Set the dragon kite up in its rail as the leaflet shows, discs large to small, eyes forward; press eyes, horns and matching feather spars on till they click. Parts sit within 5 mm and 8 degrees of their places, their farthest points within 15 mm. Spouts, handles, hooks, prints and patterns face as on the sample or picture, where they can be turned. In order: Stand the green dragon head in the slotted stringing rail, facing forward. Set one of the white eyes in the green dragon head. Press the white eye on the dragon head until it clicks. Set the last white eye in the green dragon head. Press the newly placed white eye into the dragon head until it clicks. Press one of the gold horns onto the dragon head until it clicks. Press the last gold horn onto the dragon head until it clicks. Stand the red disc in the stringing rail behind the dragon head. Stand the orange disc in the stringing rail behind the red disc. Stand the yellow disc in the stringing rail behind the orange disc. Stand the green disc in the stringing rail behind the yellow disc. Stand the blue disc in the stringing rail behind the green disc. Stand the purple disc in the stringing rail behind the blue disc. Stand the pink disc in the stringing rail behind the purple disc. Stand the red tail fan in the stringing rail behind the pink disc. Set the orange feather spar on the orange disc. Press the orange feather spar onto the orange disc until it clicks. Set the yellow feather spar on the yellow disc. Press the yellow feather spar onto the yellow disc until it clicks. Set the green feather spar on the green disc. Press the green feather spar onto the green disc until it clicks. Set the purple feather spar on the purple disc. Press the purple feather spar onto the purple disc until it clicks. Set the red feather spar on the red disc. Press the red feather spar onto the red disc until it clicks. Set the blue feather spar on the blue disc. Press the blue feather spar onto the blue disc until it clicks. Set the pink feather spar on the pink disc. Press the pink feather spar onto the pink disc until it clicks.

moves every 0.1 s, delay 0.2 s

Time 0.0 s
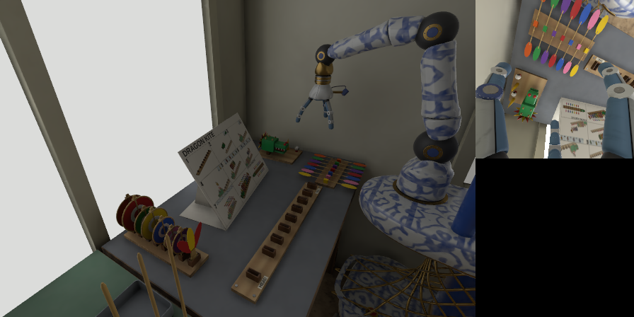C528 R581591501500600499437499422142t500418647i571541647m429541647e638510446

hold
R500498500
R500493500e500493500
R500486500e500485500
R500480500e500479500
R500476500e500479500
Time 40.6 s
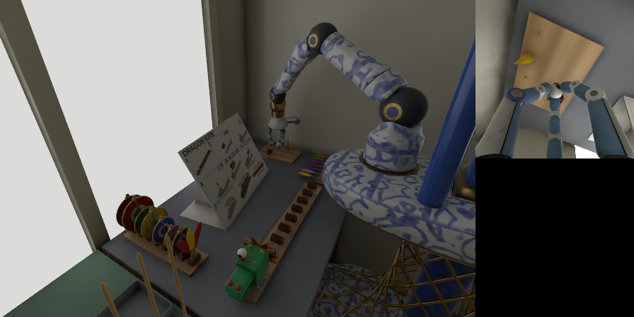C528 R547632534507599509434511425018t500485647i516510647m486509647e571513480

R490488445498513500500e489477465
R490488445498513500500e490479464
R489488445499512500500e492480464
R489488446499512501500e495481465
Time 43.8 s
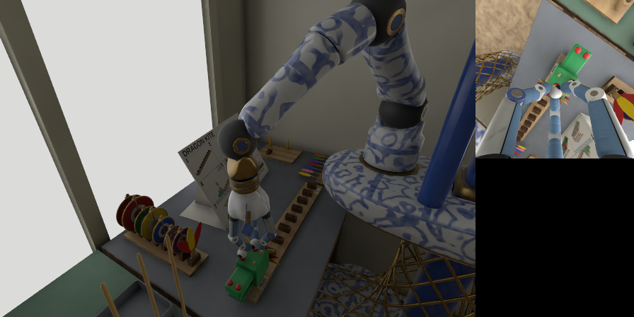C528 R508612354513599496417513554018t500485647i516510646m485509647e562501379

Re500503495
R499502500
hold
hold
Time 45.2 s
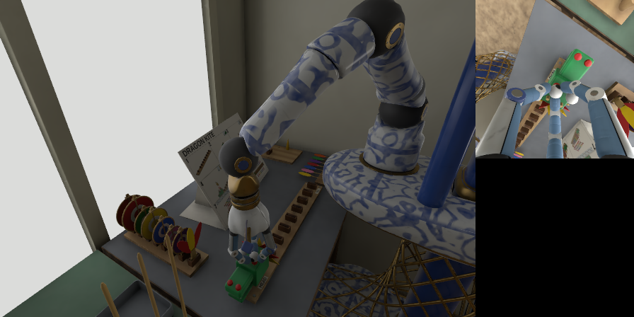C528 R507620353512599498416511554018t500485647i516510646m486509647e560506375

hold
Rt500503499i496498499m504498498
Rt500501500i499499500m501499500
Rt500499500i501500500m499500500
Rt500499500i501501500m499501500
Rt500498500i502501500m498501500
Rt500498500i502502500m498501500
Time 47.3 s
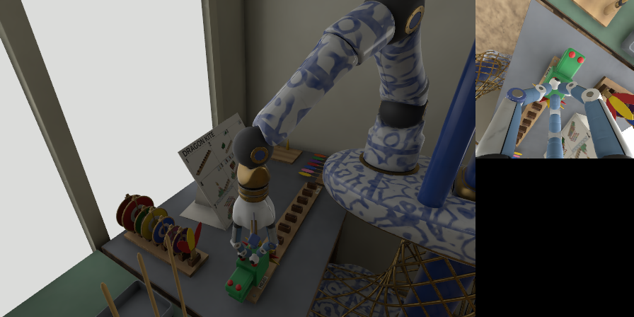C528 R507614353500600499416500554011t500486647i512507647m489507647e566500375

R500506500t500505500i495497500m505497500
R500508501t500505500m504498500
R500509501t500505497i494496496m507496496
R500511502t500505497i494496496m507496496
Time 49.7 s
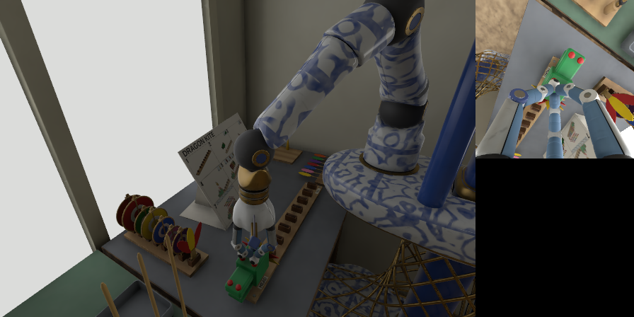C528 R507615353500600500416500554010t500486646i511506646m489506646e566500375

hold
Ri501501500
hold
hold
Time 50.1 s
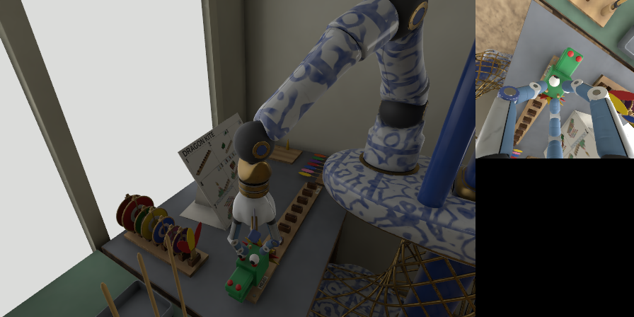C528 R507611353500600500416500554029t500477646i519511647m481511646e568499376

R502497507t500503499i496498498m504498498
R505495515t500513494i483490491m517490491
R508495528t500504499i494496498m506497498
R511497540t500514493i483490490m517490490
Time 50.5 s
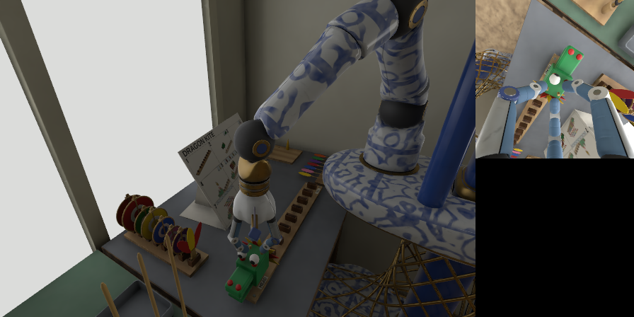C528 R508611355500600500416500554026t500479646i518510646m482510645e568498376

R514498548500499500500t500493504i509505505m491505505
R515499552500498499500
R515501554501498499500t500490505
R515502555
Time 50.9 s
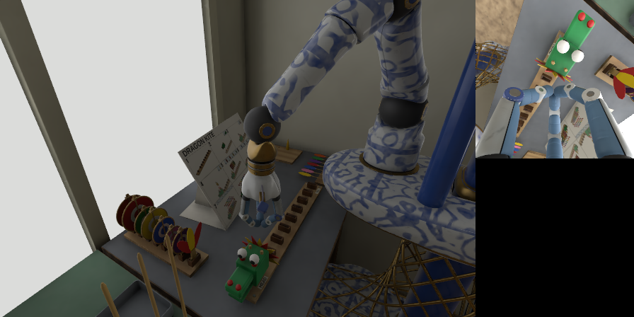C528 R513610372500600499415500553008t500486644i510505642m490505642e570491384

R515502554501498500500
R515502554
R515503555500498499500e500492522
R514503554e499494522
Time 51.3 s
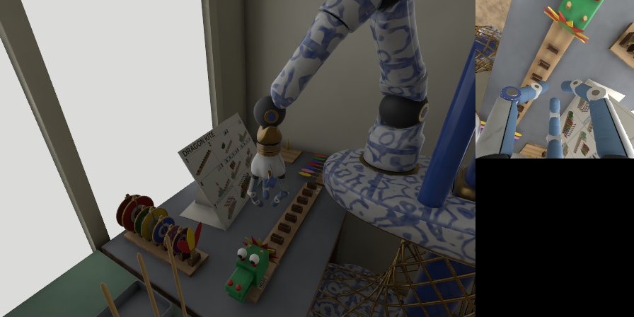C528 R519610395499600500414500551026t500479647i518510646m482510646e571485396

R514504554501499500500
R515504555501498500500
R515504555
R515504554501499499500
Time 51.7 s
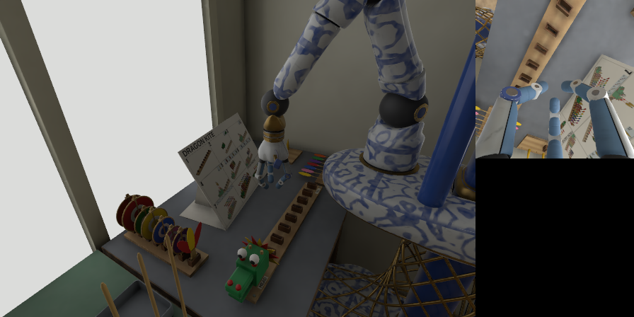C528 R525612419500600500413500549026t500479647i518510646m482510646e571483407

R514504554501498500500
R514504554501498500500
R515504553
R515504554501499499500
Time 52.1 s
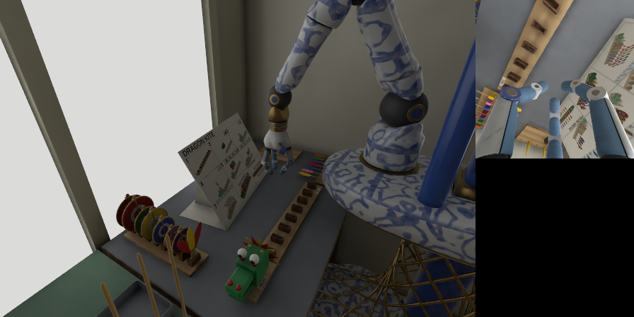C528 R531614442500600500411500546026t500479647i518510646m482510646e570482419

R515504554501498500500
R514504554501498500500
R515505555500498500500
R514505553
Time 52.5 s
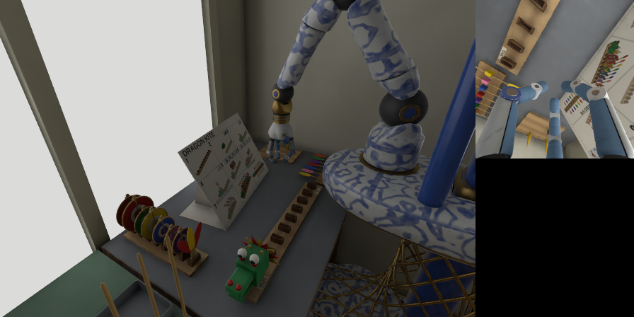C528 R538615466500600500410500544026t500479647i518510646m482510646e569484432

R515504554501499500500e497511528
R515504553501498499500
R515505554
R515505554501498500500
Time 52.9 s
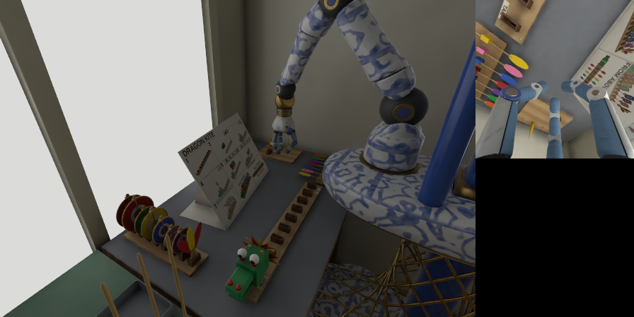C528 R544617489500600499409500542026t500479647i518510646m482510646e569488446

R515504553
R515505554501499500500
R515506554501499500500
R515506554501498500500
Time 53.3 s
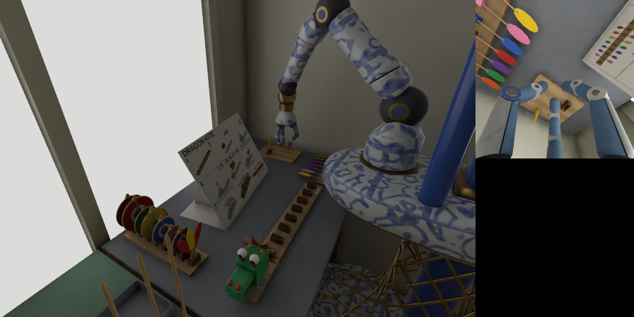C528 R550620512500600499408501540026t500479647i518510646m482510646e569495460

R515507553
R515508551
R513510545
R511511537
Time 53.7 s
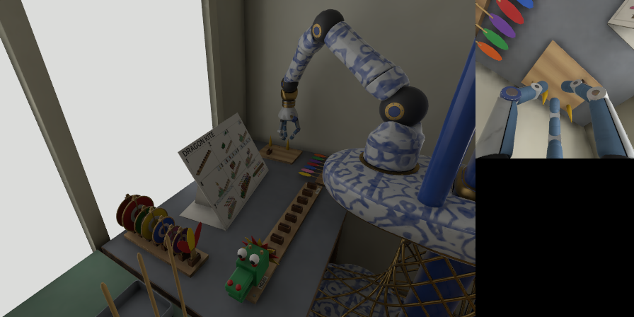C528 R557623535501600499407501538026t500479647i518510646m482510646e572505474

R507511524
R503509512
R501505504
hold
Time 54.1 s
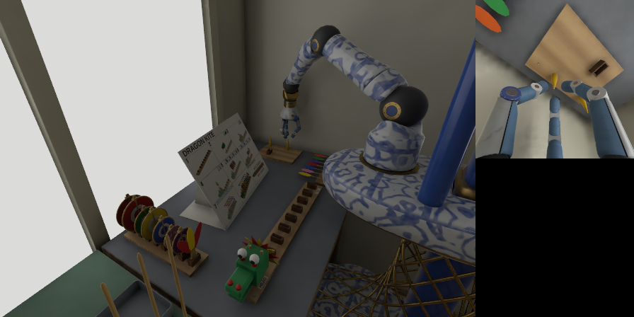C528 R561627549500600499407501538026t500479647i518510646m482510646e575515484

R500500500
hold
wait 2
R500507501
R500514501500500501500
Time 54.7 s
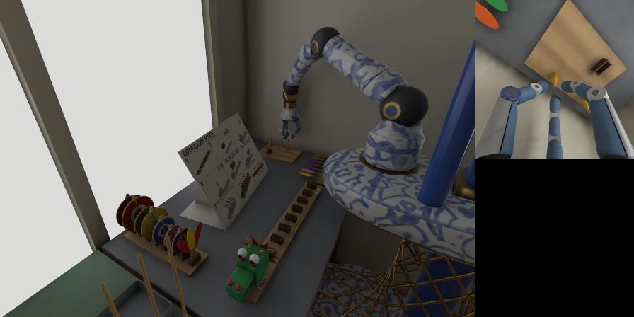C528 R561628549500600500408500538026t500479647i518510646m482510646e575517485

R500519501
R500520500
R500517500
R500513500
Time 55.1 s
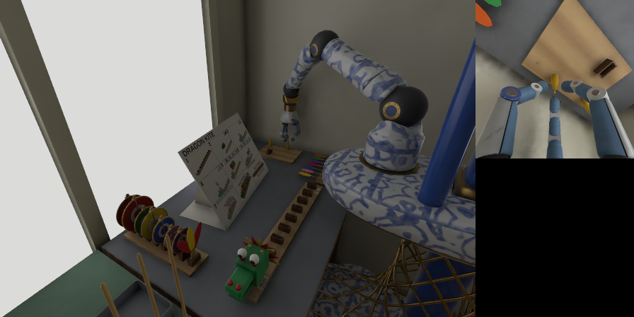C528 R561633550499600500408499538026t500479647i518510646m482510646e575520487

R500507500
hold
hold
Rt500503500i498499500m502499500
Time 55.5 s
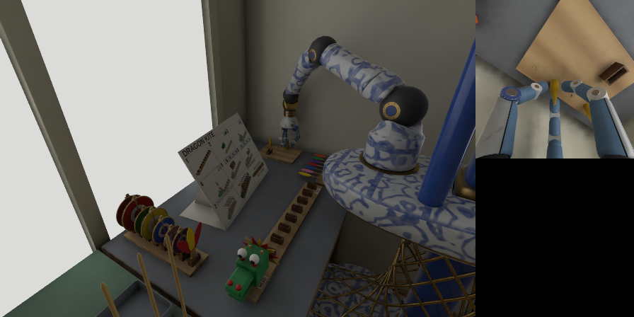C528 R561639550499600500408499538026t500479647i518510646m482510646e575524489

Rt500506500i496498500m504498500
hold
Rt500506500i496498500m504498500
Rt500505500i496498500m504498500
Rt500505500i496498500m504498500
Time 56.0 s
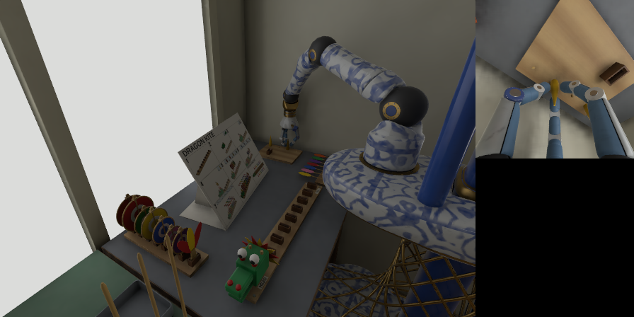C528 R561639550499600500408499538018t500484647i516509647m485509646e575524489

Rt500506500i496498500m504498500
Rt500506500i495497500m504498500
Rt500507496i491495495m509495495
Rt500520486i474485480m525485480
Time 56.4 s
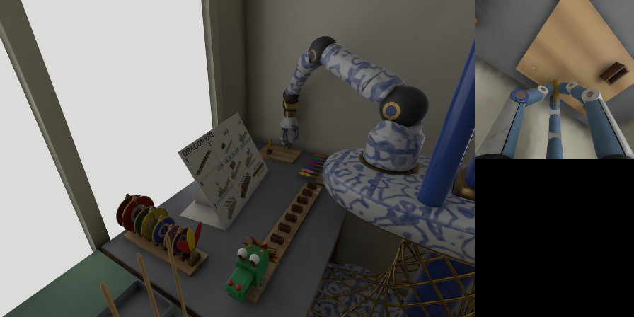C528 R561639550499600500408499538010t500489647i512507647m488507647e575524489

Rt500531475i463478462m537478463
Rt500533473i461478458m538478459
Rt500532474i462478459m538478460
Rt500531475m538479461
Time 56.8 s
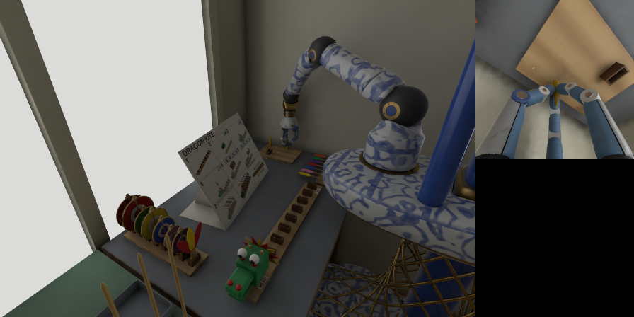C528 R561639550499600500408499538005t500492646i510506646m490506646e575524489

hold
hold
R500494499e497496496
R500488498
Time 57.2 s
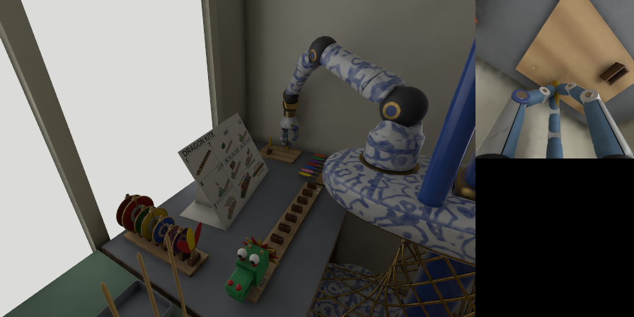C528 R561639550499600500408499538004t500492645i510506646m490505645e575524489

R497487490
R495490480
R490491466
R486490455
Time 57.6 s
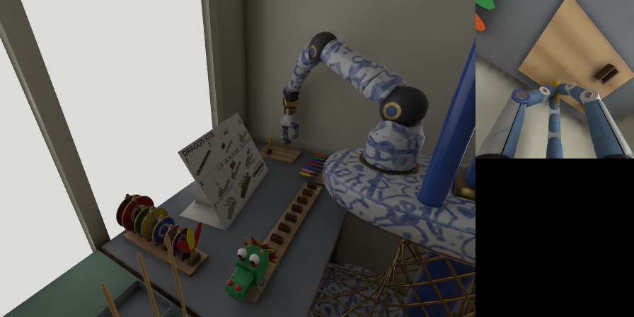C528 R560635547499600500408499538004t500492645i510506646m490505645e574520486

R484489450
R483488447t500530476m538480461
R483489447
R482489446500500499500
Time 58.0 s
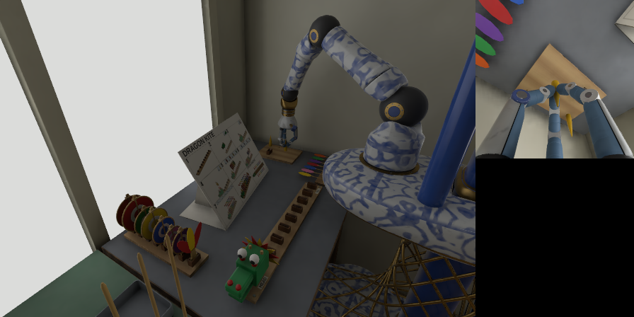C528 R554631528499600501408499538004t500492645i510506646m490505645e571509476

R481490447
R481490447
R481489447e491484464
R481489447
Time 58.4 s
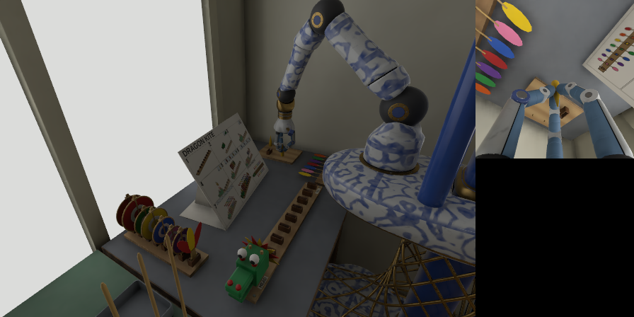C528 R547626505500600502408499538004t500492645i510506646m490505645e567498462

R481490447i461478458m539481461
R481490447
R481490447
R481490448
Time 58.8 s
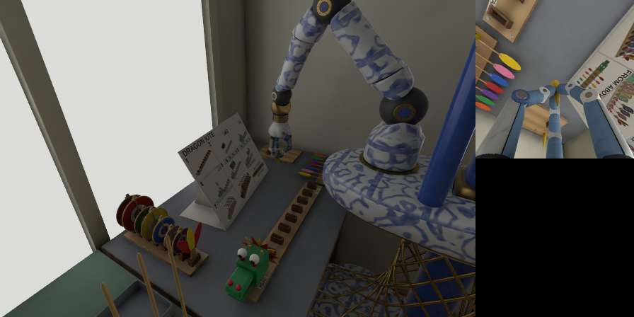C528 R539622482500600502408500538004t500493645i510506646m490505645e564491446

R480490448
R481490448
R481490447
R481491447500500499500
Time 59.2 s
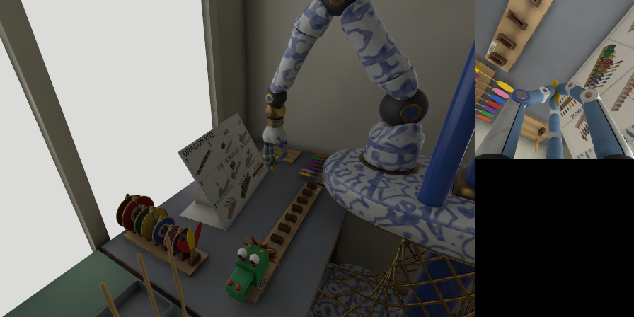C528 R530617459501600502408500538004t500493645i510506646m490506645e564487431

R481491447e503499466
R482491447e504499468
R482491447
R482491447
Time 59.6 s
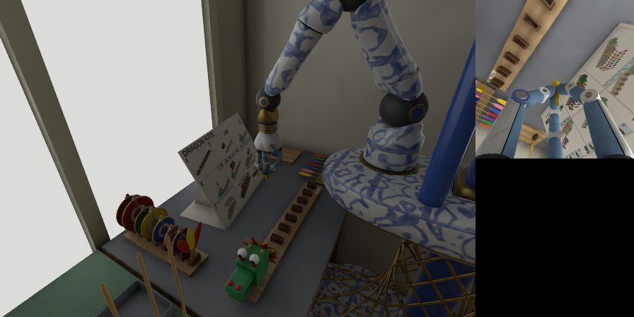C528 R522613436502600502408501538004t500493645i510506646m490506645e565485416

R482492447
R483493447
R484493446
R484494445
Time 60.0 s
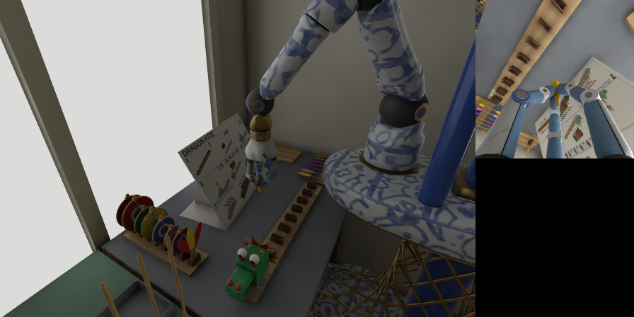C528 R515610414502600502408501538004t500493645i510506646m490506645e567486404

R485495445
R487497445500500500500
R489499445e498514472
R491502447t500529477m539481461e498515473
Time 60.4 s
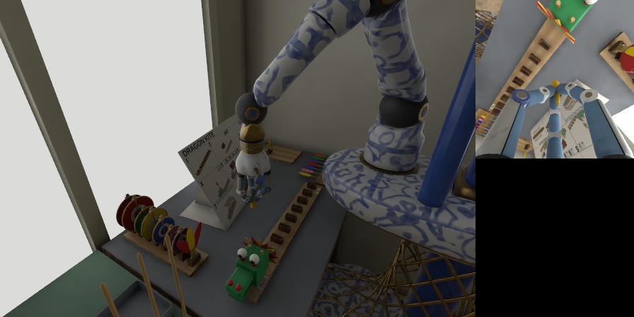C528 R508608390502600503408501538004t500493645i510506646m490506645e567489394

R495507455499500500500e497515478
R498511466
R500511479
R500510491
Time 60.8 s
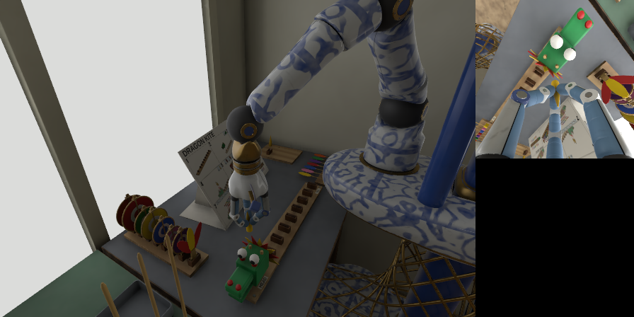C528 R505609369503600503408501538004t500493645i510506646m491506645e566495383

R500506497
R500502500
hold
hold
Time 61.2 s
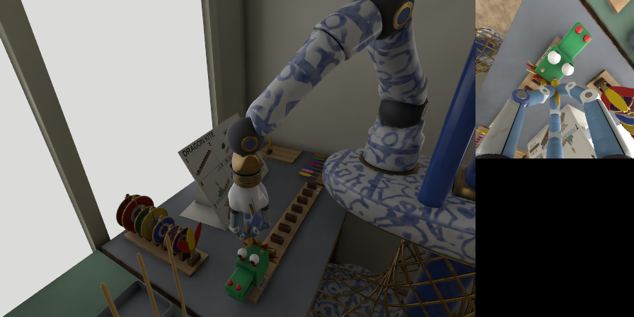C528 R505613365503600502408501538004t500493645i510506646m491506645e565498379

R502501501498500504500
R504504501496500508500
R504506501496500506500
R502509500t500529478i460478457m539482461
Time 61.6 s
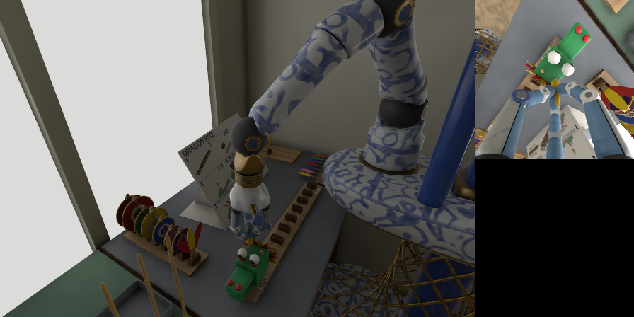C528 R505614365499600500408499538004t500493645i510506646m491506645e565497380

R500510500
R499508500
R500504500
hold
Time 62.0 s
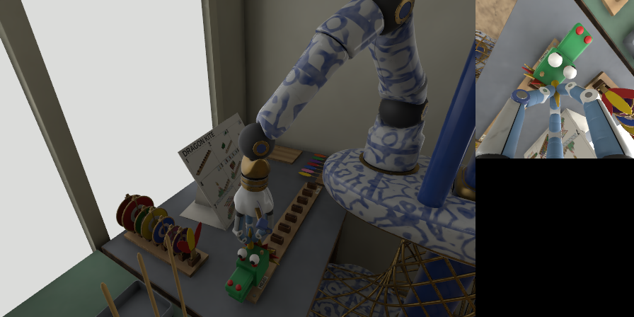C528 R506617365495600498408496539004t500493645i510506646m491506645e565497381

hold
R500505500
R500509500
R500512500
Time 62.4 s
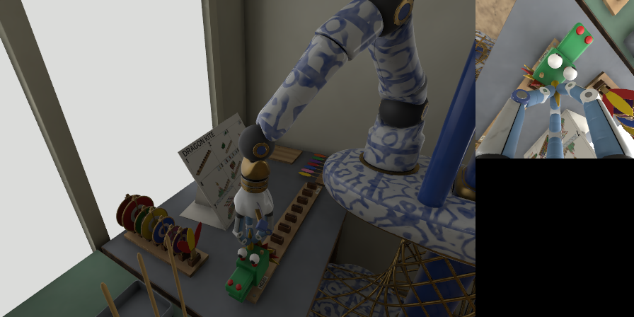C528 R506618365495600498408496539004t500493645i511506646m491506645e565497381

R500516499t500530475i461478460m536477462
R500519498
R501522498
R498501499500500500500
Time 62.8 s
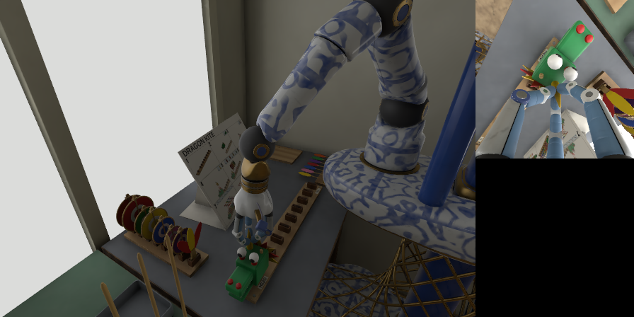C528 R506619366494600498408495539004t500494644i511506645m491507644e564498381

Rt500528478i461478462m536477464
hold
hold
hold
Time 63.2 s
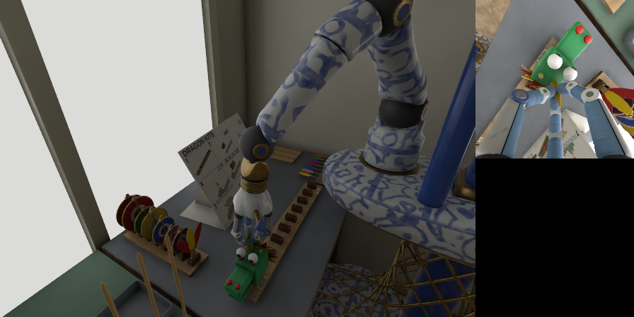C528 R505619365494600498408495539004t500494644i511506645m491507644e565497381

R500502500
R500501500
R500500500
R501500500
R502500499500500499500
R503499498500499498500t500520487i471484478m526483479
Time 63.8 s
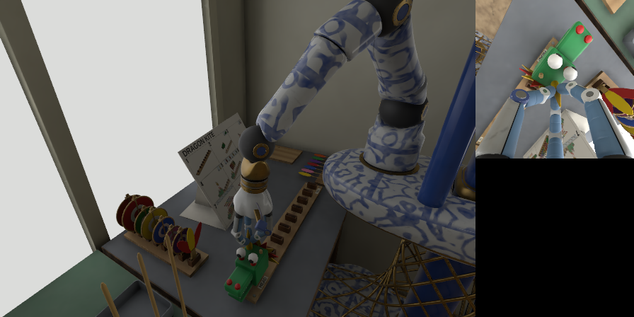C528 R505618366494600498408495539004t500493644i511506645m491507644e565497381

Rt500505497i492496496m507495496
Rt500499500i500501500m499500500
Rt500499499i501501500m499501500
Rt500499499i501501499m499501499
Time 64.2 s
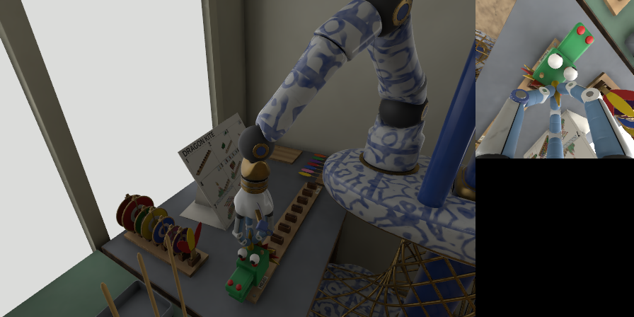C528 R506618365495600498408497538006t500492645i512506646m491507645e565497381

Rt500499499i501501499m499501499
Rt500494501i503502500m496502501
Rt500492502i504503501m493503502
Rt500492502m494502502
Ri501501500m497500501
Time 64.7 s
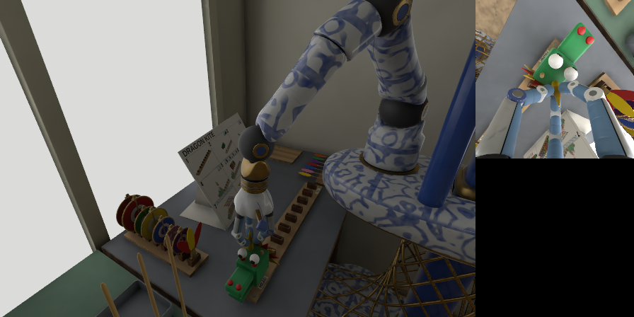C528 R506618365496600498408497538012t500489644i515508645m488509644e564497381

R500497500
R500488500
R500480500t500499501i500500501
R500476500
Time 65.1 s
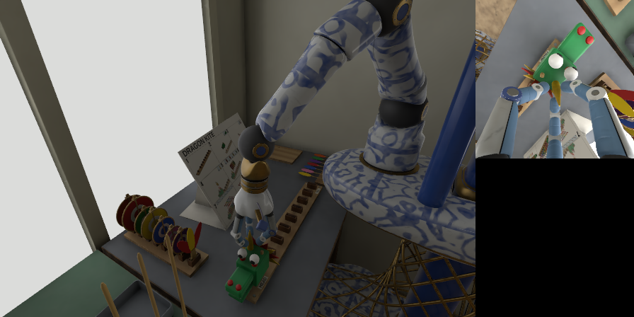C528 R506618365496600498408497538023t500481646i517510646m483510646e565497381

R500477502t500498500i501501500m499501500
R500482505t500499500i501501500
R501489512501500500500
R502492525
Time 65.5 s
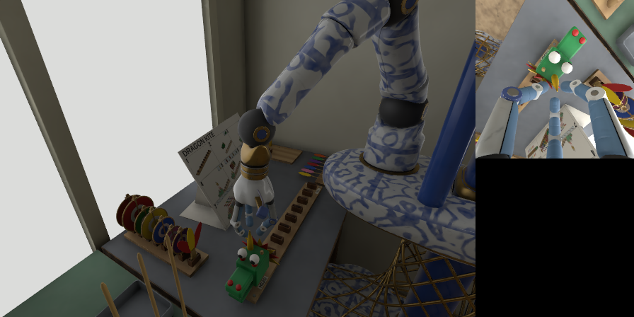C528 R506609365495600498408497538024t500480647i517510647m483510646e569493383

R504494538
R506496549501499500500
R506499553
R507501555502499499500
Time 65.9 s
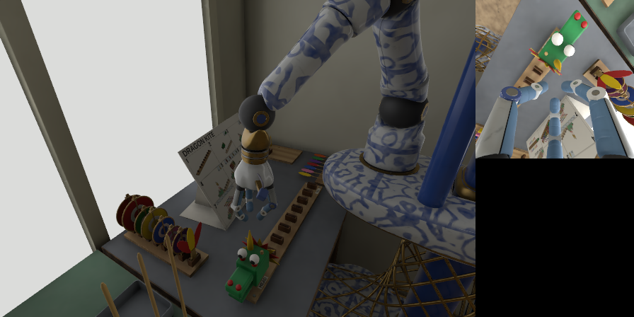C528 R507605375495600498408496538026t500479647i518510647m482511646e571488389

R508502556502498499500
R509502556
R510503556502499500500e498495519
R510504556502499499500e497497518
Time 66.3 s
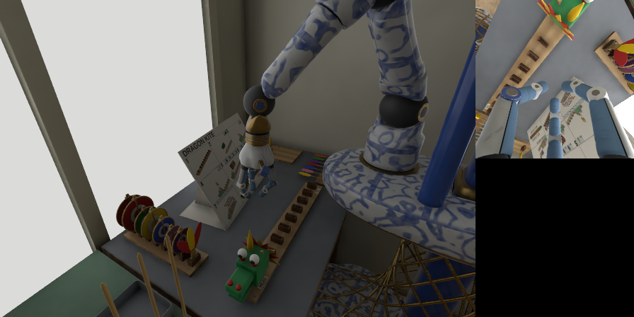C528 R510605398496600500407496536026t500479647i518510647m482511646e571485399

R509505553502498499500
R509505555
R510505555502499500500
R510505555502499500500
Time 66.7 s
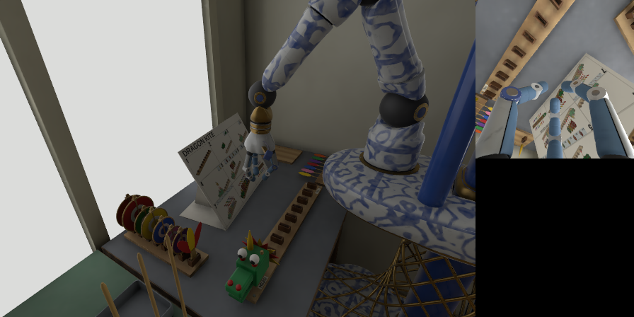C528 R514606422496600501406496534026t500479647i518510647m482511646e570483409

R510505553502499500500
R510506555502498499500
R510506555502498499500
R510506554502499500500
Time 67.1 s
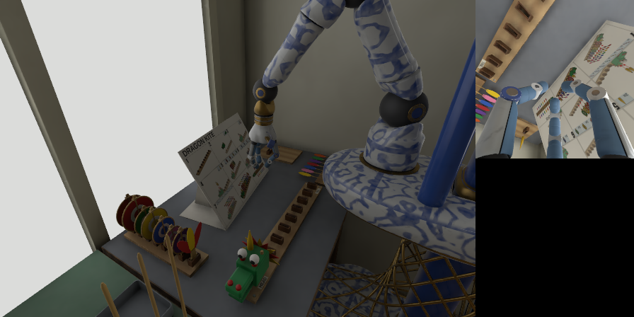C528 R518609446496600503405495532026t500479647i518510647m482511646e568483419

R511506555502499500500
R511506554502499500500
R511506554502499500500e493511526
R510506555502499500500
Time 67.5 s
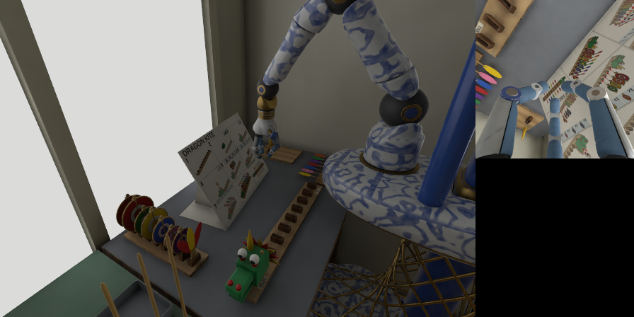C528 R523611469496600505405495530026t500479647i518510647m482511646e565486432

R510507555502498499500
R511507555
R511507554502499500500
R510507554502499500500
